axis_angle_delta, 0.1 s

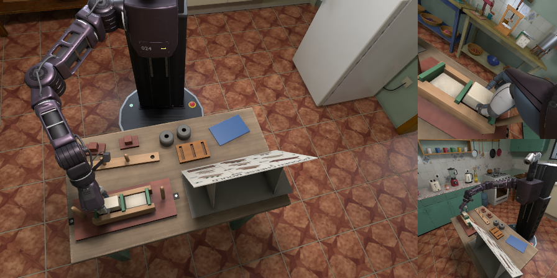R 671 -152 105, -3 18 -98, 98 18 0, 19, tips 13 17 104, 13 61 105, 5 38 53, -9 36 48, -18 35 43. Base. Camera 904 51 986, -45 13 -88, 9 99 11

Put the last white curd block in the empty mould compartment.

position: 0.0 0.0 -1.4; gripper: 0.4; thumb: 0.1 0.8 -0.2; index: 0.1 -0.8 -0.2; middle: 0.0 0.0 0.0; ring: 0.0 0.0 0.0; little: 0.0 -0.1 0.0
